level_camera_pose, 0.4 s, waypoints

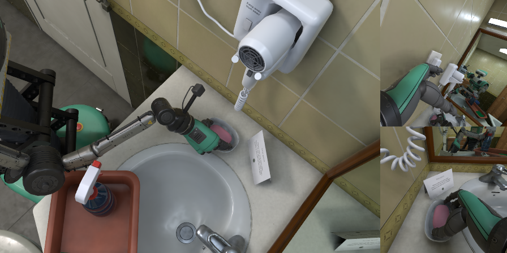R 138 965 360, 47 81 36, 61 0 -80, 54, tips 16 0 124, 15 92 126, 6 45 63, -10 42 56, -22 42 51. L -120 485 609, 36 24 -90, -90 33 -27, 96, tips 15 12 123, 21 -106 124, 4 -106 125, -13 -107 122, -28 -104 102. Camera 1005, 5 93 37, 100 -5 0
R534741340547581536561500420054t500500500i500500500m500500500r500500500l500500500 L470621402536524410410533473096t500500500i500500500m500500500r500500500l500500500

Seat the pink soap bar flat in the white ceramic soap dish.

R530726338552578535556499417071t499489498i500513498m500499510r500498508l501498504
